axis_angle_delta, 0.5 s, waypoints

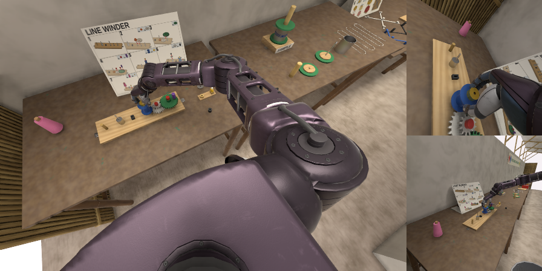R 583 4 96, 0 0 -100, 74 67 0, 37, tips 13 18 104, 22 65 105, 6 70 106, -9 34 55, -18 33 50. Base. Head -30 66. Camera 102 -28 630, 35 -21 -91, -50 -87 0

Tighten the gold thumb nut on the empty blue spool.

position: 1.1 0.3 -0.2; rotation: -0.60 0.16 -0.79 0.5; gripper: 2.9; thumb: 0.0 0.0 0.0; index: -0.2 -0.7 0.0; middle: -0.1 -0.9 -0.2; ring: 0.0 0.0 0.0; little: 0.0 0.0 0.0
base: 0.0 0.0 -0.1
head: 0.7 0.0
